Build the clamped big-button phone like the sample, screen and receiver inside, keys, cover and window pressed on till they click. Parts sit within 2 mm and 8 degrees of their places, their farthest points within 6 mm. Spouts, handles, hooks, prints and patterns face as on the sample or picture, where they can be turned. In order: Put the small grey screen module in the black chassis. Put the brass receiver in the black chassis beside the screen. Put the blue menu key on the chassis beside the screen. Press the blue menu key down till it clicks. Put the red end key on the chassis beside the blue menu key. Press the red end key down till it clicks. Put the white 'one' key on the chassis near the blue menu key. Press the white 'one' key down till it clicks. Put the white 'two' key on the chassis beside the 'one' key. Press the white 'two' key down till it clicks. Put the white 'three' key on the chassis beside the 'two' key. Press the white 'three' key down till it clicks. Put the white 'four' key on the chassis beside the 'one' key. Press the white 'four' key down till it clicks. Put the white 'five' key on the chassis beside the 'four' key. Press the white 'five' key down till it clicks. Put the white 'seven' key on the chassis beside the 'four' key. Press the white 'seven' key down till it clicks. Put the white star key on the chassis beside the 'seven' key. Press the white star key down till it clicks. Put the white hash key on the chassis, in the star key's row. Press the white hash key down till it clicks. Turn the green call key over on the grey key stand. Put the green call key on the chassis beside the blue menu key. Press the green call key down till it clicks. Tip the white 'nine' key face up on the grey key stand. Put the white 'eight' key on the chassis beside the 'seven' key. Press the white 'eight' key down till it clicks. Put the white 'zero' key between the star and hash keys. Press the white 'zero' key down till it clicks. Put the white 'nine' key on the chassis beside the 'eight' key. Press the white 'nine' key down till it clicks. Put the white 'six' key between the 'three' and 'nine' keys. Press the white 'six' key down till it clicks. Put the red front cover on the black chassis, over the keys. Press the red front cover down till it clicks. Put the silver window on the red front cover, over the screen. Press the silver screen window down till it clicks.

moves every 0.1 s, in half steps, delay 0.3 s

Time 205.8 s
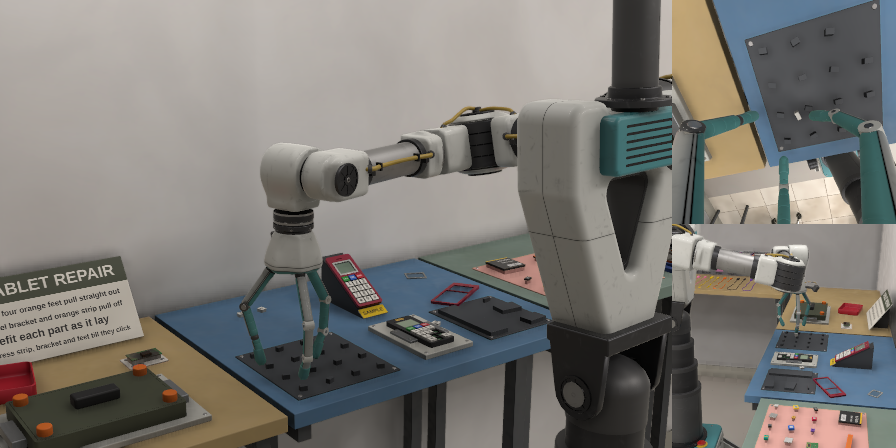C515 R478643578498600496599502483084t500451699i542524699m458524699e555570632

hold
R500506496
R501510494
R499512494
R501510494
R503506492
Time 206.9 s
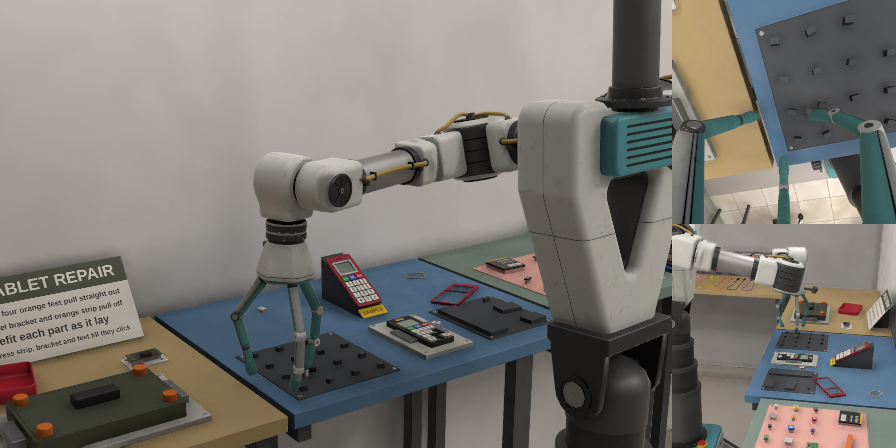C515 R476645576497600496599503483084t500451699i542524699m458524699e554571631

R507502487i500502501
hold
hold
Ri501501500
hold
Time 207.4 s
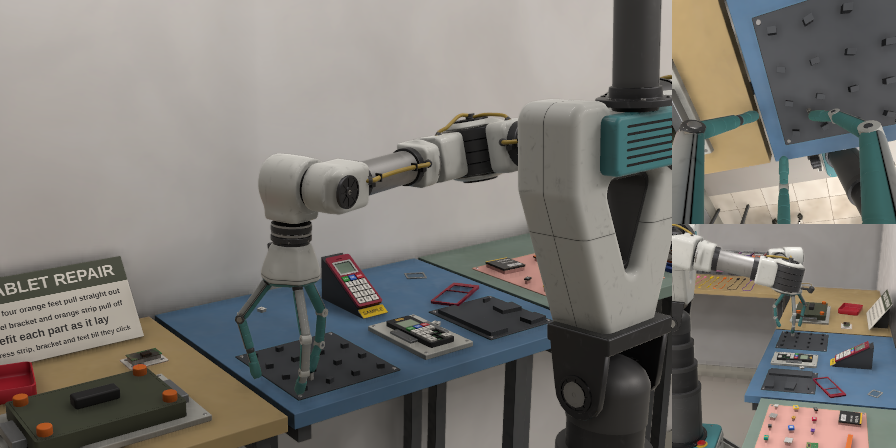C515 R479645573497600497599503484084t500451699i542524699m458524699e554572631

hold
Ri501500501
Ri501500501
hold
hold
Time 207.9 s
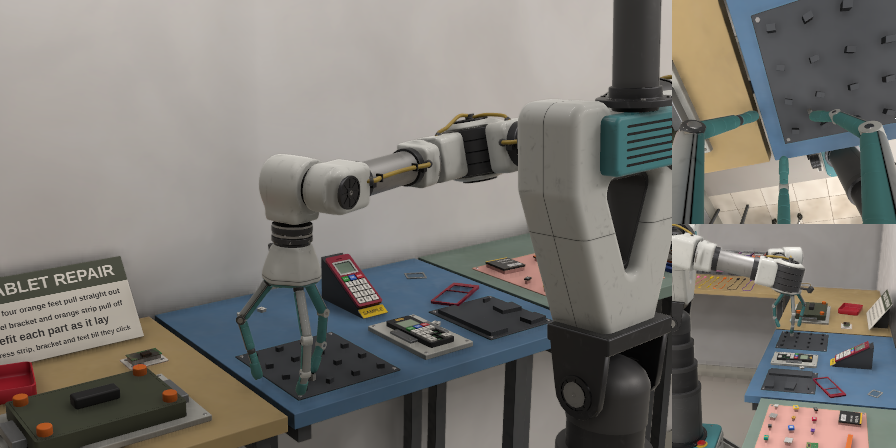C515 R479645573497600497599502484085t500451699i542525699m458524699e554572631

R500498498i501500501
R500494498
R502492500
R502494500
R502498500i499499499
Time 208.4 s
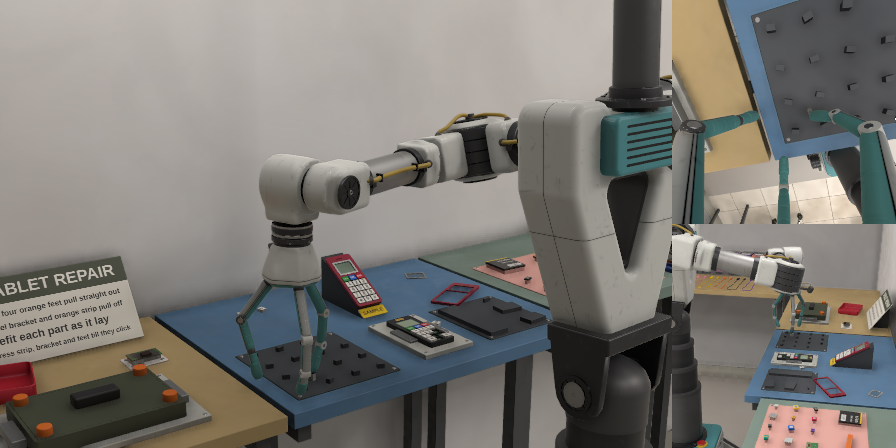C515 R479645573497600497599502484085t500451699i542525700m458524699e554572631

R502504500
hold
R500504498
R502502500
R504502502
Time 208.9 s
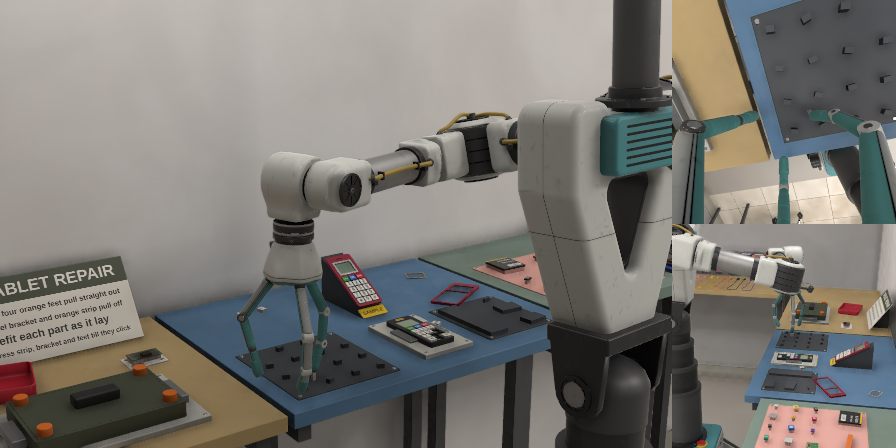C515 R479645573497600496599503484084t500451699i542524700m458524699e554571632

R506500505
R506500505
R506500505
R506500505
R508500505e507494507
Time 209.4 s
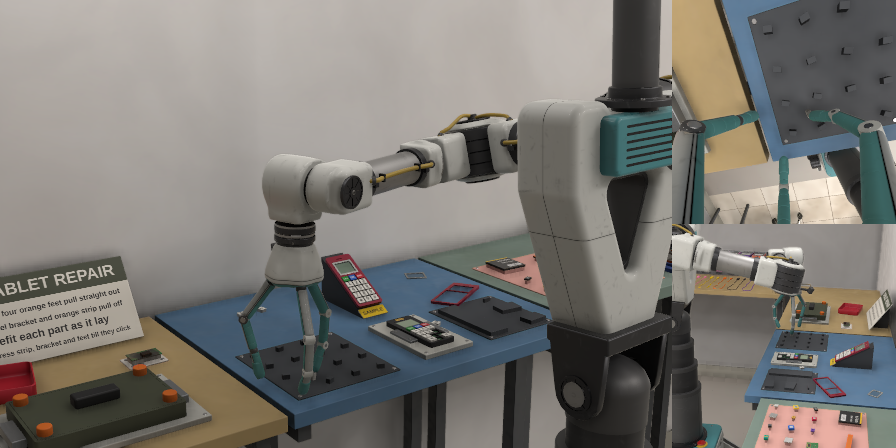C515 R480646574497600496599503483084t500451699i542524699m458524699e555572632

R508500505
R508496505
R506492505
hold
hold
